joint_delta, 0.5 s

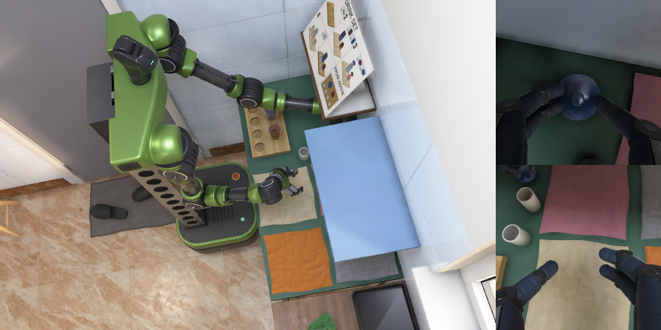R joints 17 -11 130 51 -104 72, 459 -218 158, 52 8 -85, 15 -99 0, 50, tips 0 -34 145, 12 33 147, -12 33 147. L joints -17 41 41 37 -54 90, 748 -19 36, 34 4 -94, 9 -100 0, 35, tips 0 27 146, 12 -25 147, -12 -26 146. Torso joints 609. Base. Camera 382 -832 1825, -6 40 -91, 98 -16 -13

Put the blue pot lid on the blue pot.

R500500500500500500501t500500500i500501500m500501500 L502531443514503491500t500499500i500500500m500500500 B500500500
